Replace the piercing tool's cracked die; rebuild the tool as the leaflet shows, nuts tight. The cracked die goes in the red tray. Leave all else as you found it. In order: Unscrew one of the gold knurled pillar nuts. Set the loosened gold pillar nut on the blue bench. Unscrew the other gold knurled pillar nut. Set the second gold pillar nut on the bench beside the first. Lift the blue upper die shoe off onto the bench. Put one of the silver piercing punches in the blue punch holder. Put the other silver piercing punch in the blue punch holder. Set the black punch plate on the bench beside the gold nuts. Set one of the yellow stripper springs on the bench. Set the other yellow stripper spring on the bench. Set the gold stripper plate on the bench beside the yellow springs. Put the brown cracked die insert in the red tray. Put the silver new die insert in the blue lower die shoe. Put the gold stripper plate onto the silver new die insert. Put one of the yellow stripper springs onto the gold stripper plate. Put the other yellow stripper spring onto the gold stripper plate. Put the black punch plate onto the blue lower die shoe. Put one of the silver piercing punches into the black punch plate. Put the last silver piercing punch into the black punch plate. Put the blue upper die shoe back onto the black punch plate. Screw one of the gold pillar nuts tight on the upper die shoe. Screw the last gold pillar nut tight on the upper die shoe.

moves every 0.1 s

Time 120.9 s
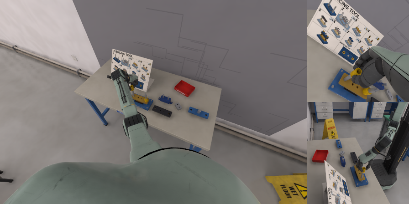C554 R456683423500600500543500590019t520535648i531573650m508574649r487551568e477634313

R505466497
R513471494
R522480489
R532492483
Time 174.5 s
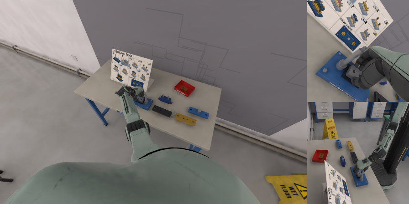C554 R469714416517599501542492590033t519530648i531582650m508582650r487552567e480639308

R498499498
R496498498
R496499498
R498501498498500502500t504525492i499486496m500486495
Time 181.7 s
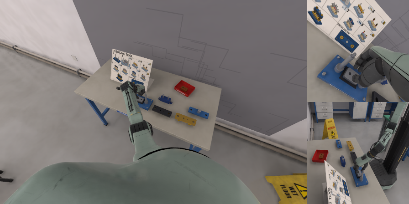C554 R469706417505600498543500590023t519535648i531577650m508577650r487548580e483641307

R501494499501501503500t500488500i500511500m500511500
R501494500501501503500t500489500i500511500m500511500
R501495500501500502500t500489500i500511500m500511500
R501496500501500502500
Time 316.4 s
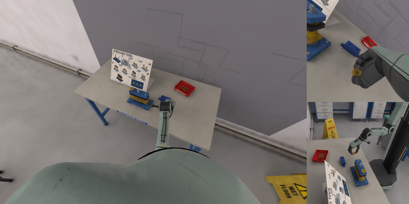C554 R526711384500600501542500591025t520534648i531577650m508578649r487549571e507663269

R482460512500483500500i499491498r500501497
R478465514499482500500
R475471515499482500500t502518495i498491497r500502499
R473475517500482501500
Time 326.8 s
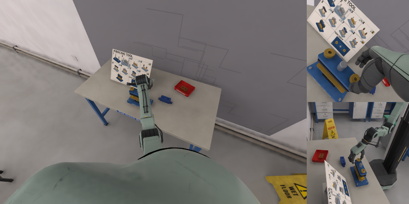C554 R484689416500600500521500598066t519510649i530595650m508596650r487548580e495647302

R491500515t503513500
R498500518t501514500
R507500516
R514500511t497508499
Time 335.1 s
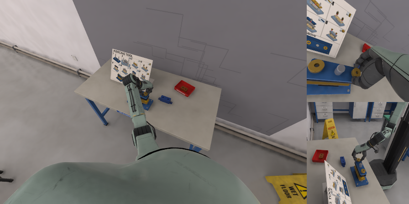C554 R484689409500600500572500570028t519531648i531579650m507579650r486552568e488645303

R500500499500467501500t499494500i500507500m500508500r500498503
R500500500500465501500t500490500i499512500m501510500r501497507
R500500500500465500500t501493500i499508500m501507500r501497508
R500500500500466501500i500503500r501498507
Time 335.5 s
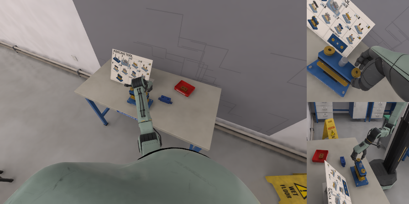C554 R484689409501600500528500596046t518523648i531590650m508589650r487549574e494651297

R500500500500467501500t501500500r500499505
R500500500501467501500
R500500500501470501500r500500502
R500500500500474501500
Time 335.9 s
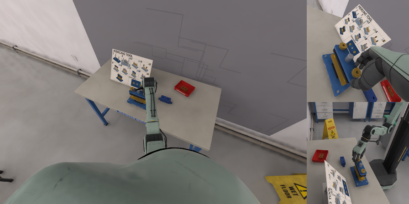C554 R484689409501600500479500598046t519523648i531589650m508589650r487548579e500651297

R500499500500481501500
R500500500500491501500
hold
hold
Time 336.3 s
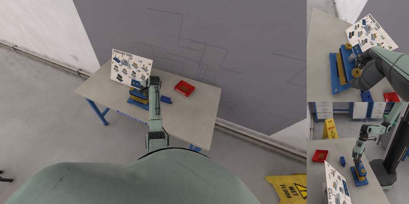C554 R484689409500600500463500593046t519523648i531589650m508589650r487548579e502650299

R500499500t500501500i500499500m500499500
Rt500505500i500496500m500495500
hold
Rt500504500i500496500m500495500
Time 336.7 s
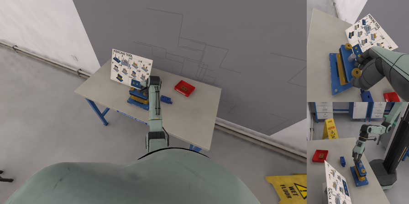C554 R484689409500600500463500593038t519528648i531585650m508585650r487548579e502650299

Rt500503500i500496500m500495500
Rt500503500i500496500m500495500
Rt500503500i500496500m500495500
Rt500504500i500496500m500495500
Rt500504500i500496500m501500500
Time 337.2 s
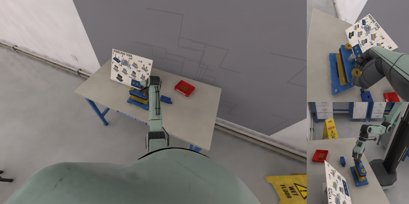C554 R484689409500600500463500593028t520531649i531579650m508579650r487548579e502650299

Rt500499500i500496500m500501500
Ri500499500
Rt501516496i499494498m499490497r500500499
Rt503530491i498487496m499484494r500500496
Rt502528491
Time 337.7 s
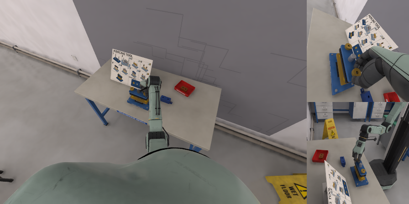C554 R484689409500600500463500593025t520533648i531577649m507578650r487548577e502650299

Rt503531490i498487496m500485494r500500496
Rt504536486i497484494m500482492r500500497
Rt505540483i497482493m499480491r500500497
Rt505542482i497481493m499479490r500500497
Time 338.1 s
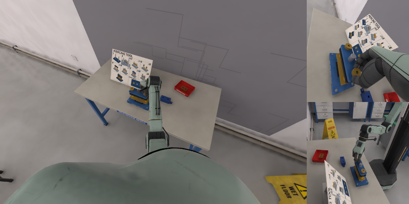C554 R484689409500600500463500593023t519534648i531576649m507578650r487548573e502650299

Rr500501497
Rt505541482r500501497
hold
Ri496481493r500501498
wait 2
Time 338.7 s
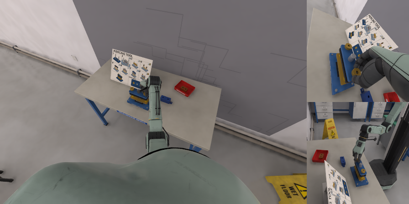C554 R484689409500600500463500593023t519534648i531576649m508578650r487550569e502650299

R500500500500507500500r499502499
R500500500500515500500
R500500500500522500500
R500500500500527500500
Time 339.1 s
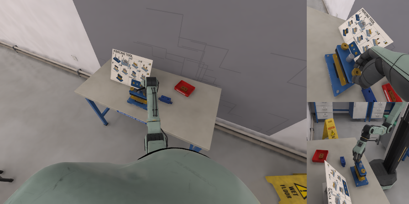C554 R484689409499600500482500598023t519534648i531576649m508578650r486552568e500651297

R500500500500529499500
R500500500500528499500
R501500501500524500500
R502500500500518500500t509541482m498476489
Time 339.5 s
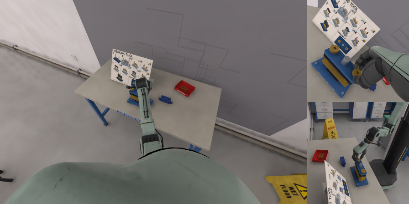C554 R484689409499600500523500597023t515535648i531575649m509579650r486552568e496651296

R502499500500510499500
hold
Rt512541482i496483494
hold
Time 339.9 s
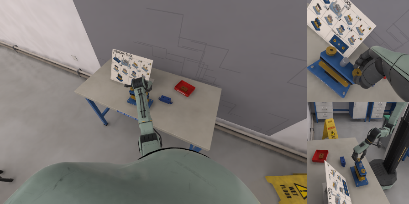C554 R483689409500600501531499595023t516535648i531575649m508579650r486552568e494651296

R503500500500501500500
R503500499500505500500
R503500499499510500500
R503500500499515500500
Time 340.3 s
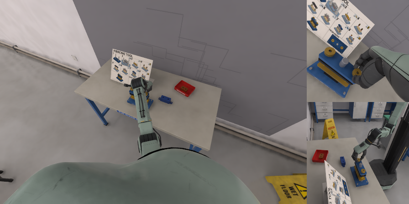C554 R483689409500600500537500593023t518535648i531575649m508579650r486552568e493650297

R503500499500518500500
R503500499500516500500
R503500499499512500500
R503500498499507500500
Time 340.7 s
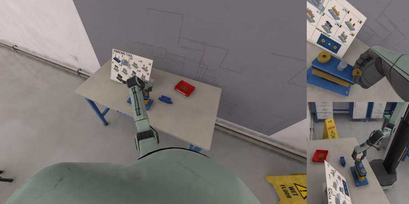C554 R483689410500600501557500582023t516535648i531575649m508579650r486552568e491648300

Rt512540482
hold
R503500499
R503500499499502500500
R503500499499506500500t513541482i497482493
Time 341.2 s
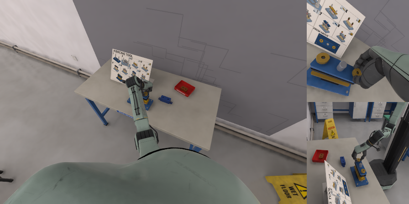C554 R483689410500600501559500581023t516535648i531575649m508579650r486552568e490648300

R503500499499510500500
R503500499499515500500
R502500499500518500500
R502500499500516500500
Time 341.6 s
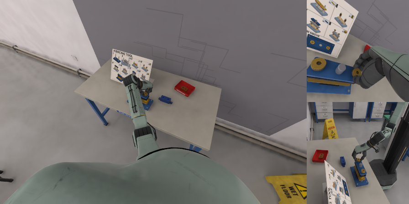C554 R484689410500600501573500568022t515535648i532575649m508579650r486552568e488645303

R502500499499513500500t515541482
R502499498499508500500
Rt517541481m499476489
hold
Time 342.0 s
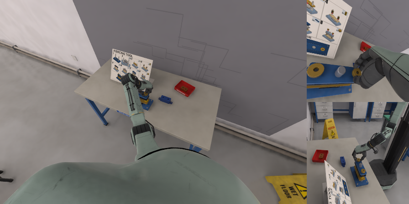C554 R484689409500600501580499560022t515535648i532575649m508579650r486552568e486643305

hold
R502500499t509522493i497491497m499487495
Rt499500500i500499500m499500500
Ri500501500
Rt501500500m500501500
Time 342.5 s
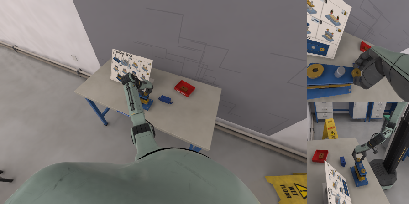C554 R484689410500600501581500559026t514532648i532576649m508579650r486552568e486643306

Ri500501500m500501500
R500499499t501500500i500501500m500502500
R500494499t501497500i500505500m500505500r500500501
R500488499t503492500i499510500m500508500r500498505
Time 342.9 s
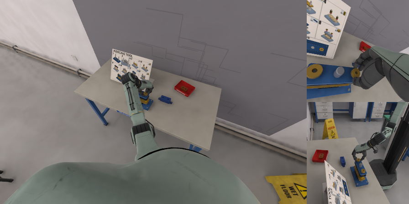C554 R484687409500600501581500559032t515531648i533580649m508583650r486552568e486643306

R500480499500496500500t504489500i498514500m500510500r501497508
R500476497500492499500t503489500i499513500m500511500r501497508
R501477495501488499500t502491500i499509500m500509500r500499506
R501480493502484499500m500505500r500500504
